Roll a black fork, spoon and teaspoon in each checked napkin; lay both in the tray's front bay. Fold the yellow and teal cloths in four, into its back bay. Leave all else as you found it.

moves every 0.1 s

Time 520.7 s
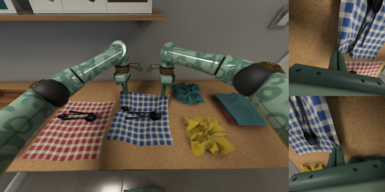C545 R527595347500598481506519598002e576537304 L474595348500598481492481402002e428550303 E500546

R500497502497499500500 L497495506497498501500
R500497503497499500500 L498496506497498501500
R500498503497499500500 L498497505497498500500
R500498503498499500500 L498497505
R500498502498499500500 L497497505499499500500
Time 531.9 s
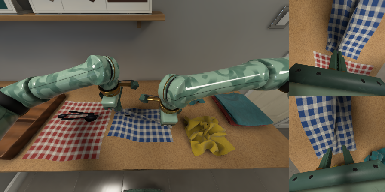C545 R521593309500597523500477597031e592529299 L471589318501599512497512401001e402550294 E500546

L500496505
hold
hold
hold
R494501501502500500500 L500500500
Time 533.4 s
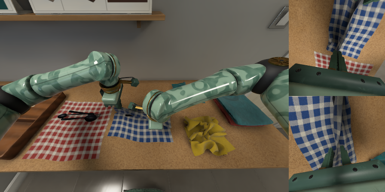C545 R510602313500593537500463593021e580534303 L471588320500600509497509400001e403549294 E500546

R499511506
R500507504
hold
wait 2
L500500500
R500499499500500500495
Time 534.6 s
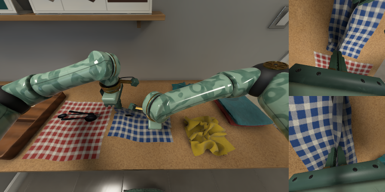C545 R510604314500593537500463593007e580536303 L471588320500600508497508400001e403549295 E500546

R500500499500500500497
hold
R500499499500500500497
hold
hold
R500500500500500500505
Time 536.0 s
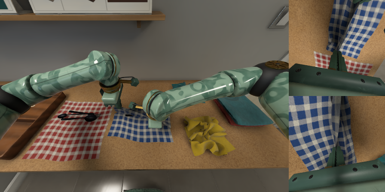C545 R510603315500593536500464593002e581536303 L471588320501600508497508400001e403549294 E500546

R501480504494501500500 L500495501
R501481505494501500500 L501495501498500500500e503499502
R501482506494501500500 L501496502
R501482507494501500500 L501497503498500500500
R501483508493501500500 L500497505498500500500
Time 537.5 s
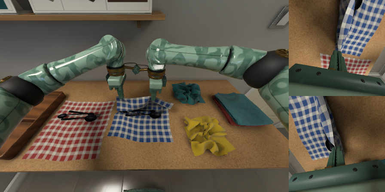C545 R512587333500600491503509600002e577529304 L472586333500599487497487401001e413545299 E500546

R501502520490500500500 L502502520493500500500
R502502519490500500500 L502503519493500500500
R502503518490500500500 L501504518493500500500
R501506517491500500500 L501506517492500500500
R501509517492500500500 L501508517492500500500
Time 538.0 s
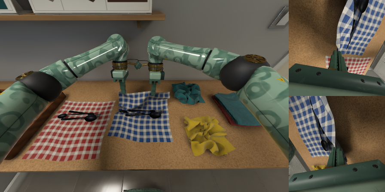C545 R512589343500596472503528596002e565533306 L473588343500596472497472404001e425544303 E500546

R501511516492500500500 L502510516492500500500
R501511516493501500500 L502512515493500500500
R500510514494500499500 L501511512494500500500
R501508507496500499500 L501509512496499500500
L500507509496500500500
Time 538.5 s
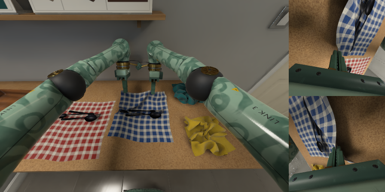C545 R513594349499592462503538592002e541540303 L473594350501592461497461408001e445543304 E500546

R502501499e487504496 L501505503
R502500499500500500500e489503497 Le513499498
R499500499e495502499
hold
hold
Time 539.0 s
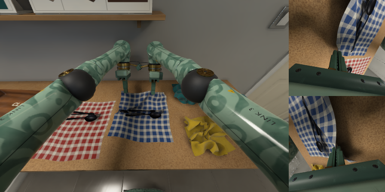C545 R513595349500592461503539592002e538541302 L473595351500591459497460409001e453542304 E500546

hold
hold
L500499499
hold
hold
L500499499
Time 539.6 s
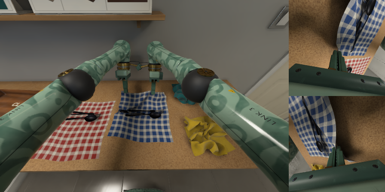C545 R513595349500592461503539592002e538541302 L473595351500591460497460409001e452542304 E500546

R500499499
L500499499
R500500500 L500500501
R499503503502500500500e502501500 L499502505503500500500
R498505505504500500500e508503502 L499504508505500501500
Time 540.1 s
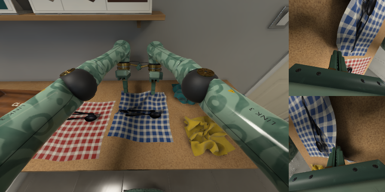C545 R513595349500592462503538592002e538541302 L473595351501592460497460408001e453542304 E500546

R499506507506500500500e512503504 L498506509506500500500
R499507508506500500500e511503502 L499506509506500500500e490504500
R499508508507500500500e511503503 L498507509507500500500e485507502
R498509508506500500500 L498509509507500500500
R499508508506500500500 L498508509507500500500
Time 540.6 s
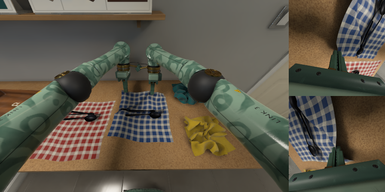C545 R512599353500596472503528596002e544542303 L472599357500596472497472404001e448544304 E500546

R499509506505500500500 L499508507505500500500
R499509506 L499508507503500500500
R499510505502501500500 L499509506502500500500
R499510504502500500500 L499509505502500500500
R500509504502500500500e485504495 L500509504502500500500
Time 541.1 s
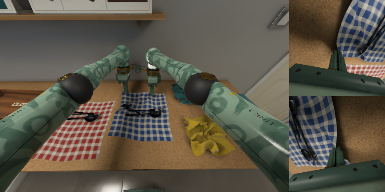C545 R512605356500597477503523597002e540544302 L472604360500597477497477403001e450546304 E500546

R501508502502500500500e488504497 L500508503502500500500
R500505501e497503499 L499506502
hold
R500501500
hold
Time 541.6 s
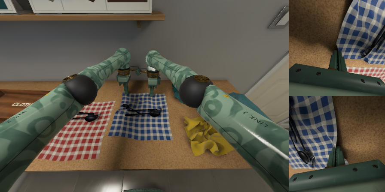C545 R512607357500598479503521598002e538546302 L471607361500598479497479402001e453546303 E500546

hold
hold
R500500500500500500512 L500500500500500500512
hold
R500500500
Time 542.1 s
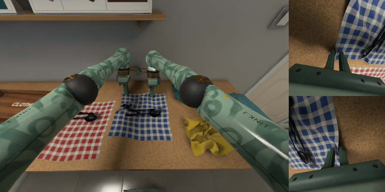C545 R512607357500598479503521598014e537546301 L471607361500598479497479402013e453546303 E500546

hold
hold
hold
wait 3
R501499508505500500500 L501498507505500500500
R501498517509500500500 L502497515509500500500
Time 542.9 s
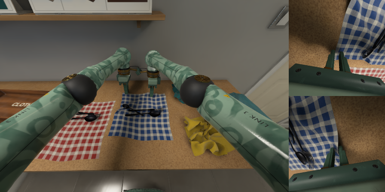C545 R512607358500598481503519598014e538545302 L472607362500598481497481402013e452546303 E500546

R501495520511500500500 L502496517511500500500
R499492516512500500503 L502493513512500500503
R499486509511500500500 L498487507511500500500
R498481501510500500506 L495482501510500499506
R496477496509500500500 L492478496508500499500
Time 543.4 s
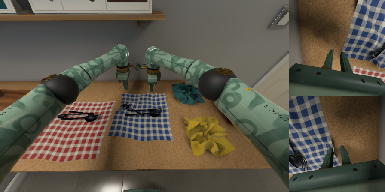C545 R511601365500600502503498600021e552542305 L471601368500600502497502400021e437547304 E500546

R494479492507500500506 L490479492507500500504
R493484488 L490484487503500500500
R492491484499500500507 L490490482499500500504
R492495479497500500500 L491492476
R492496475497500500506 L491493471497500500505
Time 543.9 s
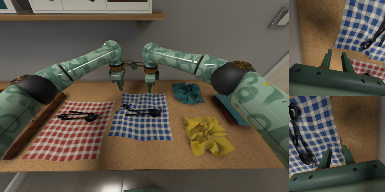C545 R508595357501600505503495600040e560537306 L466594359500600506497506400034e421546302 E500546

R491496473498500501500 L491494466
R491497471498500501507 L491496464497500500504
R492498471497500500500 L492498463497500500500
R492498473497500500504 L495498463496500500500
R493499476 L497499465
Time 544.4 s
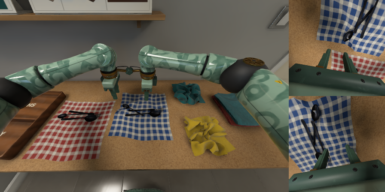C545 R503594343500600502504498600051e566535306 L462593341500600502498502400038e406544297 E500546

R494500478498500500500 L499499467498501500503
R494501480 L500500469
R495501482499500500503 L501500470
R495503483 L501500471
R496503484 L502500472
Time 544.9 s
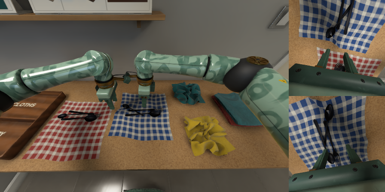C545 R500596334500600500504500600054e567534305 L462593326500600501497501400041e398543292 E500546

R496504485 L502501473
R497504486500500500503 L502501474499500500503
R497505486 L503501475
R497505488 L504501476
R498505489 L504502477
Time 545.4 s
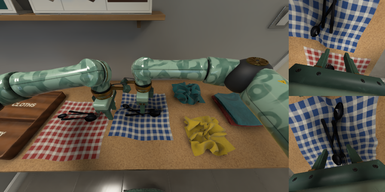C545 R499598327500600500504499600057e568535305 L464593313500600501497501400044e395542290 E500546

R498505490 L503502480
R499503494 L502501487
hold
hold
hold
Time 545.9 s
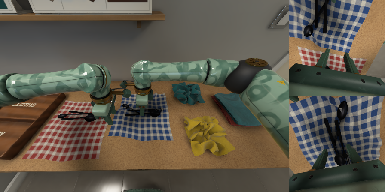C545 R499599325500600500504500600057e568535305 L464594308500600500497500400044e394542290 E500546

hold
R511497498 L503499508500503500495
R522494497 L507499517500506500500
R529493497 L510499523500509500495
R528493497 L511500524500510500500
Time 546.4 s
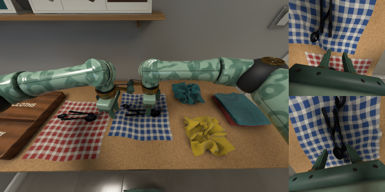C545 R507597324500600500504500600057e575534304 L467594316500600500487500401034e398542292 E500546

R526494497500499500500 L512500523500511500495
R523495497 L514500522500511500500
R519497496 L516502521500511500495
R516499496 L517506519499511500500
R512500497 L518510516498511500495
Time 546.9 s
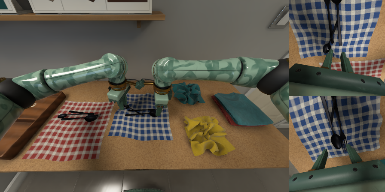C545 R518596323500600500503500600057e586533301 L475596327500600497468498405019e408545298 E500546

R510500498 L518513514498511500500
R507499498 L517515511499510500497
R504499498 L516515508499508499500
L510509505499505499500
hold
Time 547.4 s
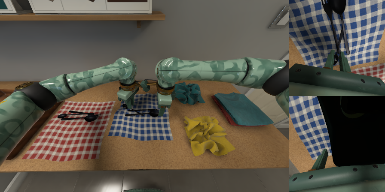C545 R520596322500600500503500600057e589533300 L482602332500600494455495411016e418551300 E500546

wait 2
L500499499
hold
L500501499
L499504499
L499505499
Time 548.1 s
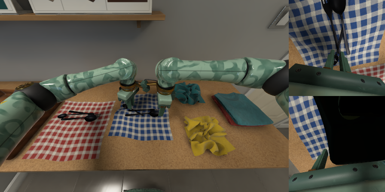C545 R520596322500600500503500600057e589533300 L482603331500600494455495411016e418552300 E500546

L500505499
L500506499
L500506499501500500500
L499505499
L500504499
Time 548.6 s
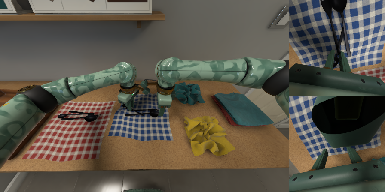C545 R520596322500600500503500600057e589533300 L482606331500600495455496411016e418554300 E500546

L500503499
hold
hold
L500500499500499500495
hold
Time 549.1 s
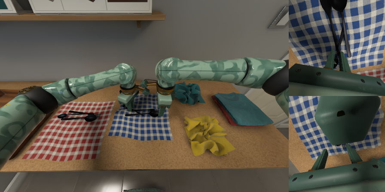C545 R520596322500600500503500600057e589533300 L482607331500600495455496411015e418554300 E500546

L500500499500500500497
hold
L500499500500500500497
hold
hold
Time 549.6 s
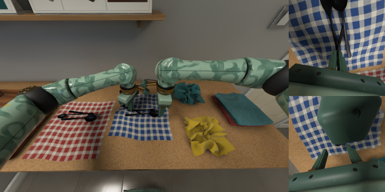C545 R520596322500600500503500600057e589533300 L482607331500600495455496411004e418554300 E500546

hold
hold
L500499499500500500505
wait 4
L496500502501500500500
L492499504502500500500
L490498505502501500500
L490498505502501500500
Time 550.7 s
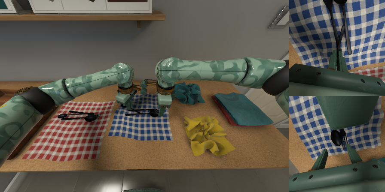C545 R520596322500600500503500600057e589533300 L479607333500600497455498411004e416554299 E500546

L491497504503500500500
L494496503505500500500
L496494503509499500500
L497493503513499500500
L498490502515499500500e489503495
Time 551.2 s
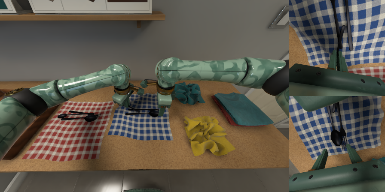C545 R520596322500600500503500600057e589533300 L476605335500599510456509411004e411554297 E500546

L498488502516499500500
L499489503516498500500
L499490503516498499500
L500491503515498499500
L500492503515497499500
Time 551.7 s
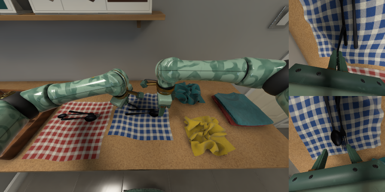C545 R520596322500600500503500600057e589533300 L476599337500592540459537416004e407555295 E500546

L501494503514497498500
L502495503514498498500
L501495503514498498500
L501495503513497499500
L501496503511497499500
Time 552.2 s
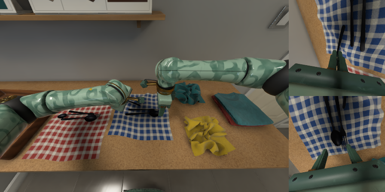C545 R520596322500600500503500600057e589533300 L476596338500579561464557426004e405558293 E500546

L502497502510498499500
L501498501507499499500
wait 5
L500500500
hold
hold
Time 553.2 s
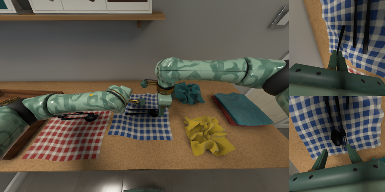C545 R520596322500600500503500600057e589533300 L477596339500574567466563430004e405560293 E500546

hold
R493500500 L496498498497499499500
R485500502 L492498497494498499500
R480500502 L489497496492497498500
R480501503 L489497495491496498500
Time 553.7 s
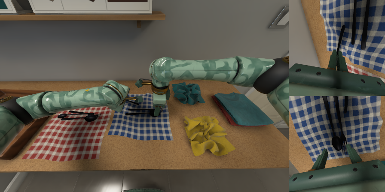C545 R515596323500600500503500600057e585533302 L474596338500579562469558425004e403558292 E500546

R480502503 L489497495490496498500
R480502503500499500497 L490497495490496498500
R482503502500499500497 L490497494489496497500
R484504502 L490497494489496497500
R487504502 L492498494489496498500
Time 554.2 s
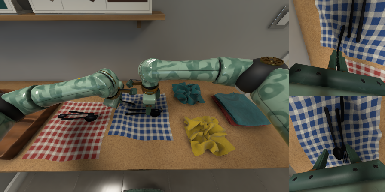C545 R505598325500600500502500600054e575534305 L468594335500590544478543412004e399554291 E500546

R490505502 L494499493489495498500
R494505502 L495499493488495498500
R496506501 L497499492486495498500
R498508501 L497499493486494499500
R499511501 L498499493486494499500
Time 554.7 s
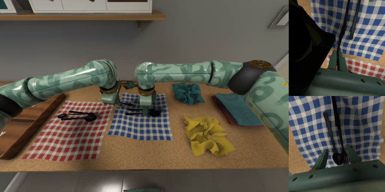C545 R502602326500600500502500600054e571536305 L466594332499598522488522403004e400549292 E500546

R499511501 L499499493486495499500
R499511500 L499499493487495499500
R500511500 L499499493488495499500
R500510500 L499499494490496500500
R500506500 L500499496494498500500
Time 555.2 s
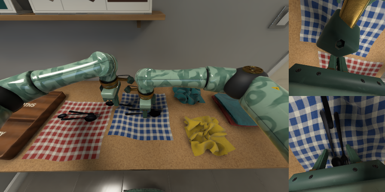C545 R502608326500600500502500600054e570540305 L465594329500600501496501400004e402545294 E500546

L500499499498499500500
hold
hold
R500499499500500500497
R500499498500500500495
R500499497500500500497
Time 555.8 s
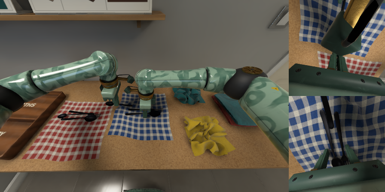C545 R502608326500600500502500600049e570541305 L465594329500600500497500400004e402545294 E500546

R500500497500500500495
R500500497
R500499496500500500496
R500499496
R499499496500500500496
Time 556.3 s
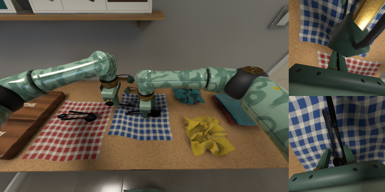C545 R502608324500600500502500600040e571541305 L465594329500600500497500400004e402545294 E500546

R499499497
R500499497500500500496
R500500496
R500500496500500500497
R500499497
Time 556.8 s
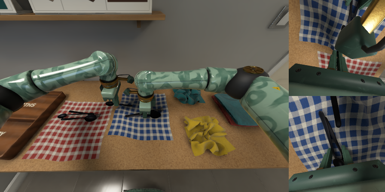C545 R502608323500600500502500600029e571540305 L465594329500600500497500400004e402545294 E500546

R500499497499500500497
R500499497
hold
R500499498
hold
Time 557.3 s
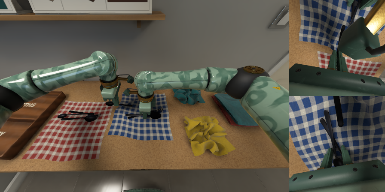C545 R502608322500600499502501600026e571540305 L465594329500600500497500400004e402545294 E500546

hold
hold
hold
R501494500501500500508
R502488500502499500511
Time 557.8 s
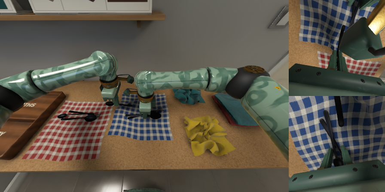C545 R502607322500600500502500600034e571540305 L465594329500600500497500400004e402545294 E500546

R504484498
R508484495500500500504
R512484492
R515485489500500500503
R517488487
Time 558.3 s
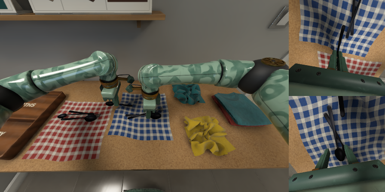C545 R506599319500600501501499600044e577534304 L465594329500600500497500400004e402545294 E500546

R517492486
R515496485
R513499485
R512500484
R512501483
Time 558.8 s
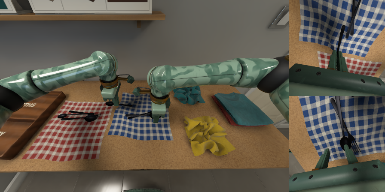C545 R514597312500600501501499600044e586531302 L465594329500600500497500400004e402545294 E500546

R511501482
R511502482
R510503483
R508503485
R504501490
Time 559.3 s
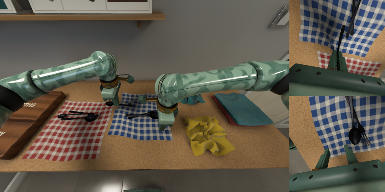C545 R519598303500600501501499600044e591531300 L465594329500600500497500400004e402545294 E500546

hold
hold
R500500500
hold
hold
R501498507500500500497
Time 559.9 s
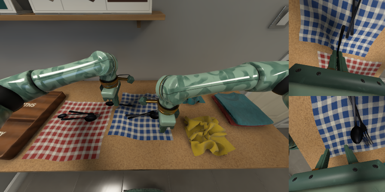C545 R520598302500600501501499600044e591531300 L465594329500600500497500400004e402545294 E500546

R502497515
R502497520500500500495
R502498521
R502498523500499500495
R502499524
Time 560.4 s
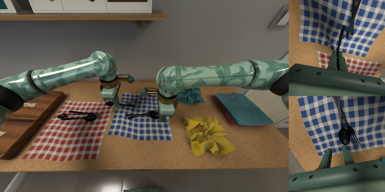C545 R521597312500600500501500600032e592532300 L465594329500600500497500400004e402545294 E500546

R503499525500500500495
R503499526
R503499527501499500495
R503500528
R504501530500500500495
